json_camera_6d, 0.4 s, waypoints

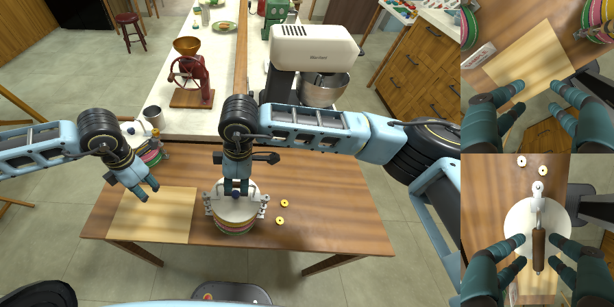R 15 77 517, 0 62 79, -4 79 -62, 31, tips 19 -23 131, 19 24 131, -19 24 131, -19 -23 131. L -236 94 535, 0 60 80, 80 48 -36, 33, tips 19 25 131, 19 -25 131, -19 -25 131, -19 24 131. Base. Head 4 53. Camera 683, 0 -60 -80
{"right": {"position": [0.015, 0.077, 0.517], "rotation": [0.999, 0.030, -0.025, -0.039, 0.786, -0.617], "gripper": 0.031, "thumb": [0.019, -0.023, 0.131], "index": [0.019, 0.024, 0.131], "middle": [-0.019, 0.024, 0.131], "ring": [-0.019, -0.023, 0.131]}, "left": {"position": [-0.236, 0.094, 0.535], "rotation": [0.605, -0.635, 0.480, 0.796, 0.483, -0.365], "gripper": 0.033, "thumb": [0.019, 0.025, 0.131], "index": [0.019, -0.025, 0.131], "middle": [-0.019, -0.025, 0.131], "ring": [-0.019, 0.024, 0.131]}, "base": [0.000, 0.000, 0.000], "head": [0.065, 0.919]}

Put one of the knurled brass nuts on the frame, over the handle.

{"right": {"position": [0.019, 0.062, 0.495], "rotation": [0.999, 0.033, -0.022, -0.039, 0.785, -0.618], "gripper": 0.030, "thumb": [0.019, -0.024, 0.131], "index": [0.019, 0.023, 0.131], "middle": [-0.019, 0.023, 0.131], "ring": [-0.019, -0.023, 0.131]}, "left": {"position": [-0.236, 0.094, 0.535], "rotation": [0.605, -0.635, 0.480, 0.796, 0.483, -0.364], "gripper": 0.034, "thumb": [0.019, 0.025, 0.131], "index": [0.019, -0.025, 0.131], "middle": [-0.019, -0.025, 0.131], "ring": [-0.019, 0.025, 0.131]}, "base": [0.000, 0.000, 0.000], "head": [0.064, 0.918]}
